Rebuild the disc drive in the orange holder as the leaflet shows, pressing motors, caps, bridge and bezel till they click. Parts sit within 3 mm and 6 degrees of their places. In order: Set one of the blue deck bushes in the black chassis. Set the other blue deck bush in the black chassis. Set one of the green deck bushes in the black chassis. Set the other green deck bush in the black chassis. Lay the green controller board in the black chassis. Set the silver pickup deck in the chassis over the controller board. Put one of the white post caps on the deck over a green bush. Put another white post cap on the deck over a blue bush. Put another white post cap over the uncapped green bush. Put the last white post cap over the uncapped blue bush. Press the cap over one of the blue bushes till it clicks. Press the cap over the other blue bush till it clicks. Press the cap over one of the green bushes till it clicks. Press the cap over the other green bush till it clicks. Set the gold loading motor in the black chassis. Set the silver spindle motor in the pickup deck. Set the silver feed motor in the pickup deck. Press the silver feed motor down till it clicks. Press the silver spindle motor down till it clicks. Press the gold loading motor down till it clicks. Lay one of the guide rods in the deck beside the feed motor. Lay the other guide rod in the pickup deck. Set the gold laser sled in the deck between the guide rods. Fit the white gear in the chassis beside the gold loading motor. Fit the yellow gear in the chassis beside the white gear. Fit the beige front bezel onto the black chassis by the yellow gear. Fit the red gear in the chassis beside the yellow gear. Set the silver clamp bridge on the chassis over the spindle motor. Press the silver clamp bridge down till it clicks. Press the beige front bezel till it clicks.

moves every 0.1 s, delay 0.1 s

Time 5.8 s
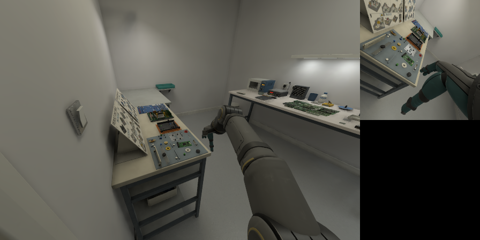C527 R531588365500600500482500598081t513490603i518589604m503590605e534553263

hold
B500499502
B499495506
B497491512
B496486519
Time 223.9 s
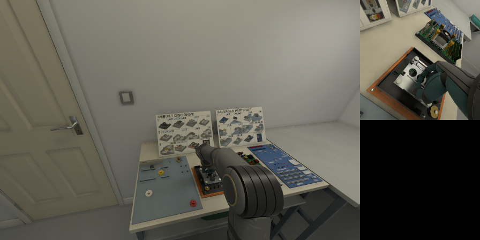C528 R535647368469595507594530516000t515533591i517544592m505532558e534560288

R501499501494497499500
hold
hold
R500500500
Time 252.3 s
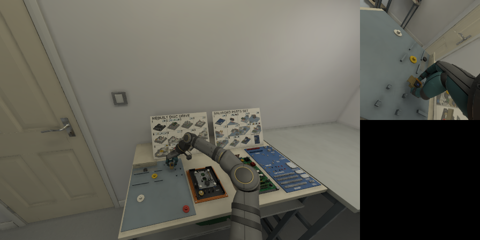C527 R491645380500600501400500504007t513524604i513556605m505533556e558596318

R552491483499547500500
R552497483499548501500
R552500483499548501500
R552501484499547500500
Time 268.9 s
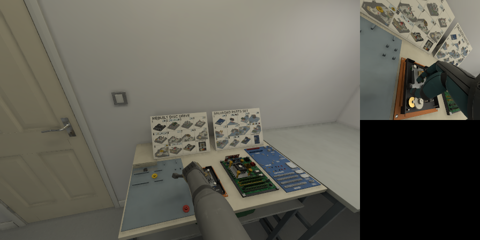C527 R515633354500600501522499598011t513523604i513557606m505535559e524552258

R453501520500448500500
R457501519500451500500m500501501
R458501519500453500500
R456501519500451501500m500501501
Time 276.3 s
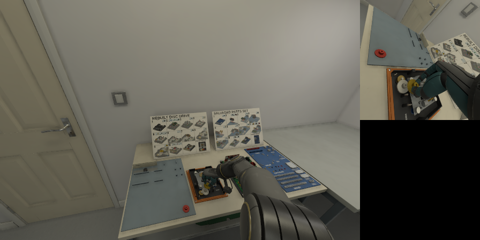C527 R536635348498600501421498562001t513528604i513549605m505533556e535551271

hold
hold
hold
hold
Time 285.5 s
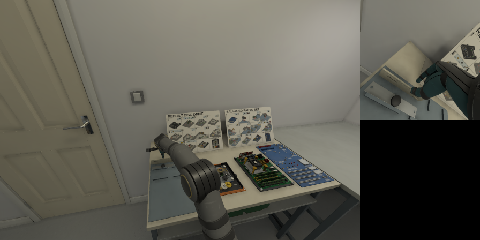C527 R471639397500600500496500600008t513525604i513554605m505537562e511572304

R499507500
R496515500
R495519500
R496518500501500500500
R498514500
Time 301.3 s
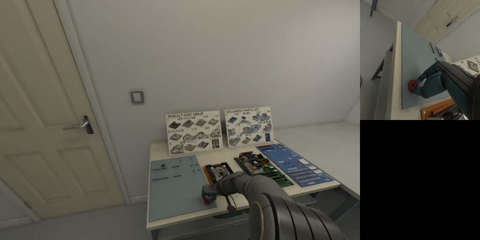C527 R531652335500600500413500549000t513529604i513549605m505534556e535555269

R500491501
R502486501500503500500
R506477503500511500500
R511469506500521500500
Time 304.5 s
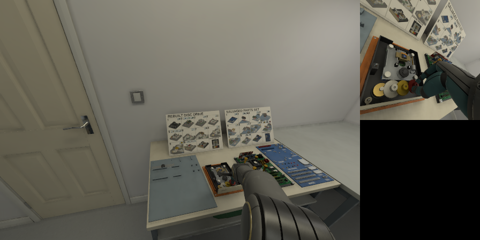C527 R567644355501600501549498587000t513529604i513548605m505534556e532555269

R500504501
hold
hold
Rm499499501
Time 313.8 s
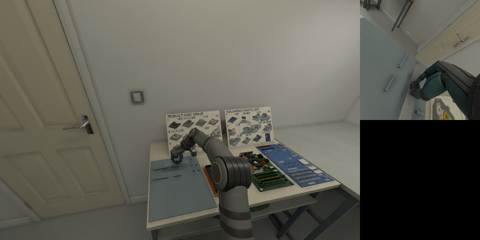C527 R496638382500600501400500507008t512521604i513552606m505532557e534572308

R574500479
R574500479
R574500479
R574500479
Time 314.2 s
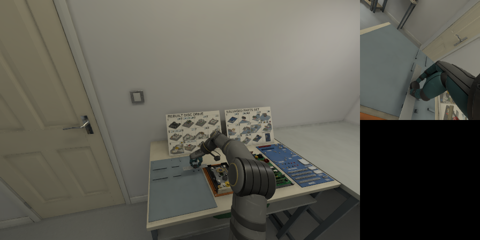C527 R526638373500600500400500506008t512521604i513552606m505532557e544567300

R569500480
R563501482
R551503485
R540504489
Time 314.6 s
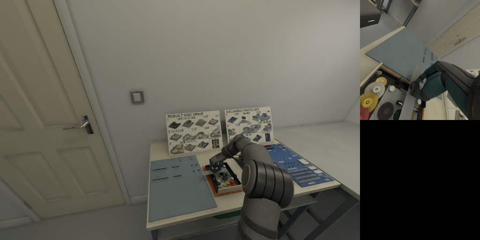C527 R548638366500600500400500506008t512521604i513552606m505532557e550568298

R525505493
R513504496
R505502499
hold
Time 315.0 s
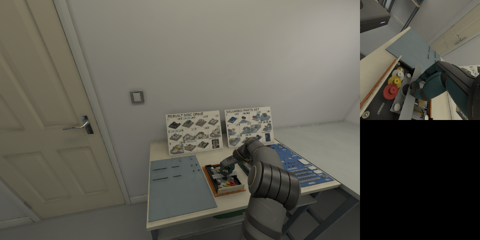C527 R559640363500600500400500506008t512521604i513552606m505532557e553569298

hold
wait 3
R499500500
hold
hold
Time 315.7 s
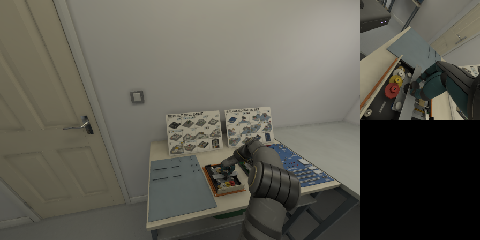C527 R560640363500600500400500506008t512521604i513552606m505532557e553569298

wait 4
R500501500
R500503500502500500500
R500505500
R500506500
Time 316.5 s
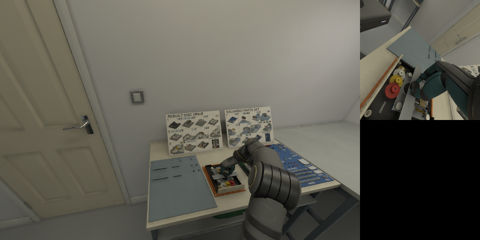C527 R560641363500600501400500506008t512521604i513552606m505532557e553569298

R500506500
R500505500
R500504501
hold
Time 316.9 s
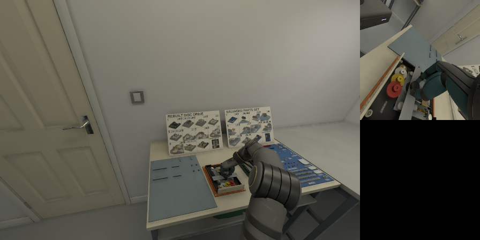C527 R560643363500600502400500506008t512521604i513552606m505532557e554569298

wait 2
R500500500t500508498i501493498
Rt500501500i500499500
R500499500t500499500i500501500
R500497500t500498500i500502500
R500492501t500498500i500502500
R500487501t500498500i500502500
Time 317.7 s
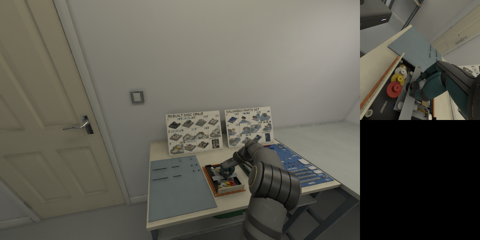C527 R560642363500600502400500506012t512519605i513555606m505532557e554569298

R499483500t500495500i500507500m500502502
R499482500t501498500
R500487500m500503504
Rt500501500
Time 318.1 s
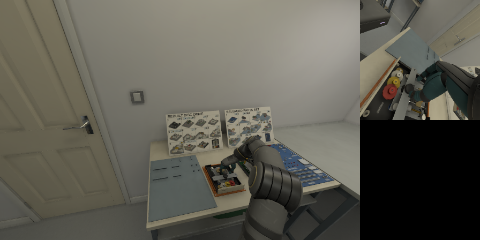C527 R559637363500600502400500506019t513516605i513561606m505534559e553568297

Rt500501500m501502503
Rm500501501
Rm500501501
Ri500501500
Rt513505500i500505500m500500502
Rt534522493i501525497m499510528
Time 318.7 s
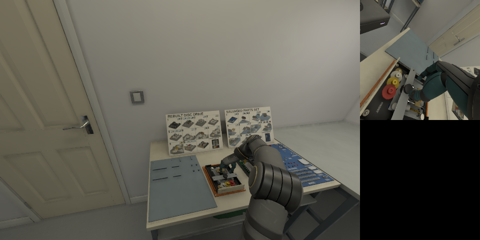C527 R560636363500600502400500506020t516518605i513563606m505536562e553568297

Rt543540480i506547485m498547544
Rt530552467i507544482m499584524
Rt504551463i507529483m500582495
Rt487536474i505513490
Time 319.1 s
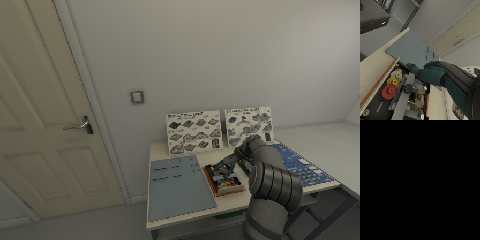C527 R560636363500600502400500506030t561561581i518609592m503597605e553568297

Rt490516488i503507493m500511493
Rt494502500i499495505m500495504
Rt497489508i493470519m499461517
Rt491477511i492441522m500426500
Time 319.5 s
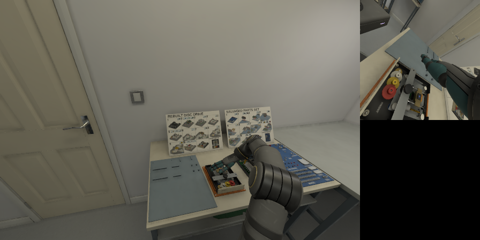C527 R560636363500600502400500506015t548583567i519608593m503612599e553568297

Rt482466507i495435512m501426472
Rt475463497i500452501m502453460
Rt480473495i501476497
Rt487485495
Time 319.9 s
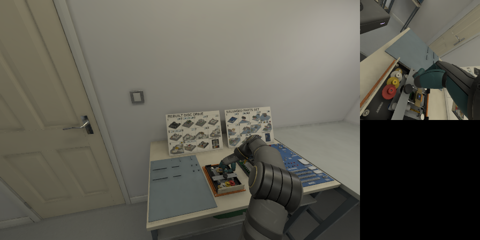C527 R560636363500600502400500506000t525544571i514544606m505538568e553568297

Rt494494499i500496499m501499494
R500500501500501500500t498499499i500498499
R502504502499505500500t499499499i500498499
R503509503499508500500t499499499
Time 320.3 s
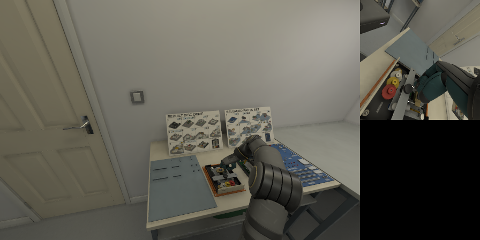C527 R560637363500600501400500508000t519538568i514540605m506537563e553568297

R503513503499508500500i500501500
R502513501499505500500i500501501
R501514500
R500515500500501500500
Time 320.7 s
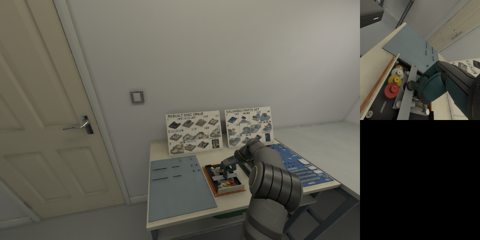C527 R561641364500600500401500515000t518537568i515539604m506537562e553568297

R500514501
R502517500i500501500
R503517500
Ri499504502
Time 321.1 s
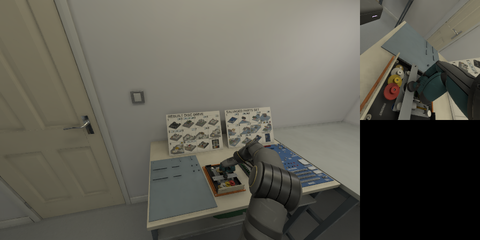C527 R560642365500600501401500516000t518537568i515535602m506537562e554569298

hold
Ri499506503
hold
Ri498507503
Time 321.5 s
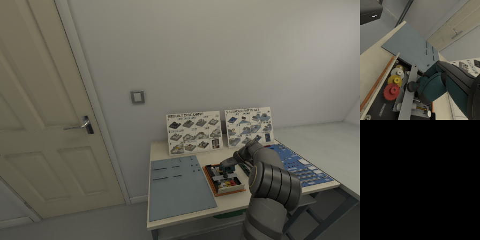C527 R560642365500600501401500516000t518537568i516534602m506537562e554569299

Ri498508503
R504514500i498509503
R504505500i498509503
R504496499i498510503
R503492496i498510503
R502491492500499500500i498510502
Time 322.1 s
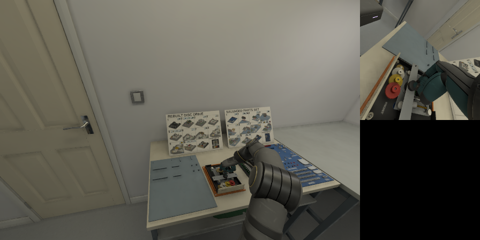C527 R561642364500600500401500516000t518537568i515539604m506537562e554569298

R503492481500497500500i500501500
R506496471500495500500i500497499
R507500466500494500500
R506504467500494500500i500501500
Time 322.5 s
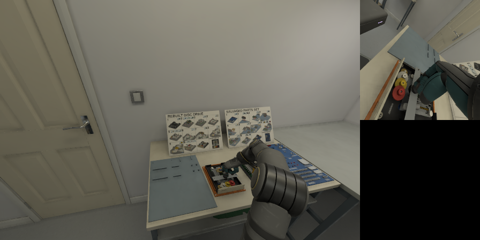C527 R562639356500600500401500512000t518537568i514540604m506537562e552565292

R504507477i500501500
R503510488
R501513497i500501500
R500515500i500501500
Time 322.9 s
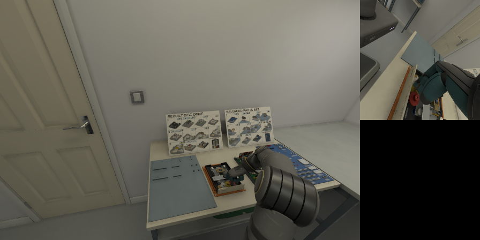C527 R564642348500600500400500508000t518537568i515538604m506537562e551564290

R500514501i500501500
R501515500i499504501
R501515500i499506502
Ri499508503
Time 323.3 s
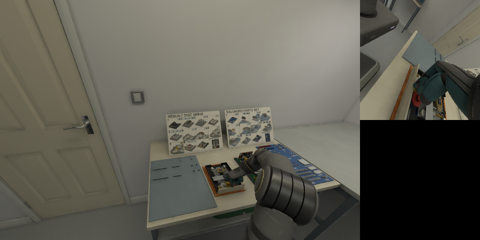C527 R563644349500600501400500508000t518536568i515535603m506537562e552564290

hold
hold
Ri498509503
Ri498510503
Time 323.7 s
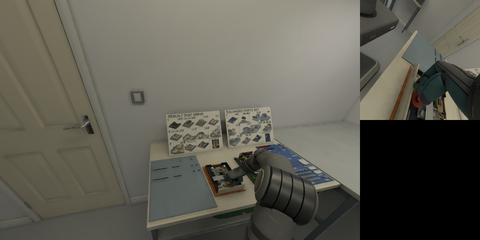C527 R563644349500600501400500508000t518537568i515534602m506537562e552564291

Ri498511504
R504513500i498512504
R503504500i498512504
R503495500i498512504
R501488501i498511503
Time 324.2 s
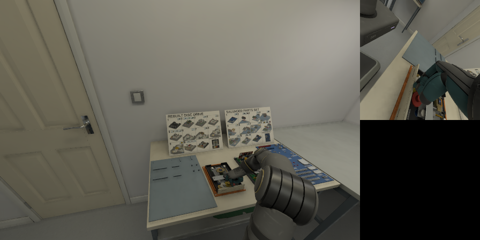C527 R564643349500600500400500508000t518537568i515538604m506537562e552564290

R499481503i498508502
R499471508i500498499
R500462516i501495499
R500457535
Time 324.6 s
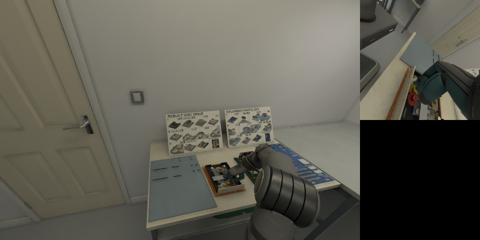C527 R563635350500600500400500508000t518537568i514543606m506537562e550563289

R501460552
R500474559i500499500
R500488555
R500497542
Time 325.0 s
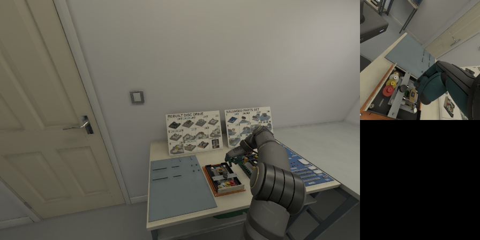C527 R564622367500600500400500508000t518537568i514541605m506537562e555572302

R500500530
R500501516
hold
hold
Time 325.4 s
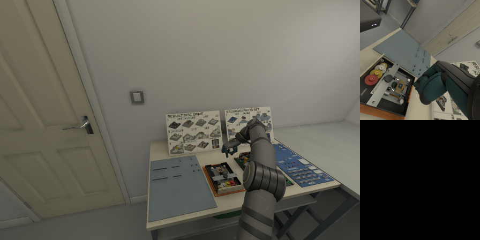C527 R564622377500600500400500508000t518537568i515539604m506537562e557579308

hold
Ri500501500
Rt500500506i499508502m499500503
Rt498493524i498524504m499504519
Rt496473536i500535503m498524537
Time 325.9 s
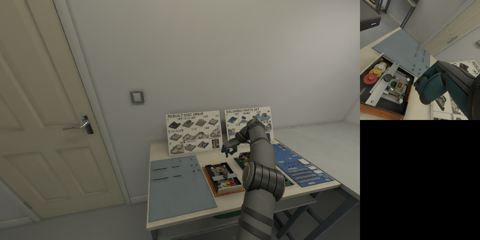C527 R564622377500600500400500508000t517537576i514546606m505536568e557579308

Rt496457529i502542499m498544537
Rt497461513i504531496m498544522
Rt498475500i504519496m501532506
Rt499489498m501516500
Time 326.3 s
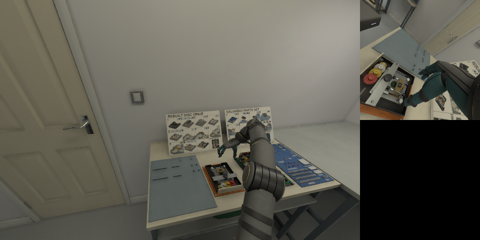C527 R564622377500600500400500508078t513494605i517586605m503583605e557579308

Ri501503499
hold
hold
hold
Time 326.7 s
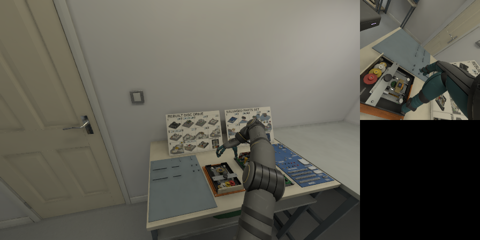C527 R564622377500600500400500508081t513490603i518589604m504590605e557579308

hold
hold
hold
hold
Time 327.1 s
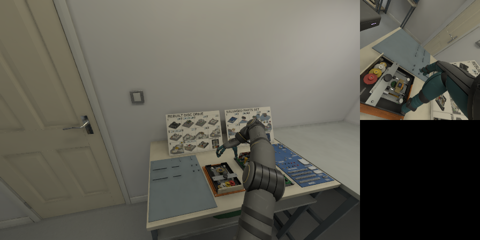C527 R564622377500600500400500508081t513490603i518589604m504590605e557579308

hold
hold
hold
hold
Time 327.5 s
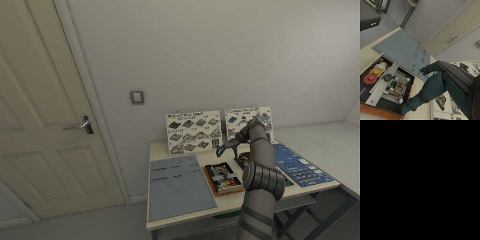C527 R564622377500600500400500508081t513490603i518589604m504590605e557579308

done
